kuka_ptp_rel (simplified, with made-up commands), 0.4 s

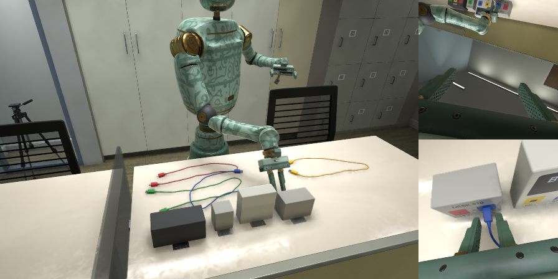R joints 28 8 -11 68 2 -75 73, 589 -329 63, 50 -40 -77, -60 -80 2, 26. L joints -25 56 13 132 143 -43 116, 347 205 357, 43 -90 -7, 90 44 -4, 110. Torso joints 396. Base. Camera 822 -1080 685, -53 70 -48, 80 60 0

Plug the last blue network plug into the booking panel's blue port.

R: PTP_REL {A1 -13.04, A2 6.21, A3 0.78, A4 24.44, A5 14.23, A6 -5.66, A7 -13.85}
L: PTP_REL {A1 0.12, A2 0.06, A3 -0.04, A4 -0.07, A5 0.05, A6 -0.01, A7 0.05}
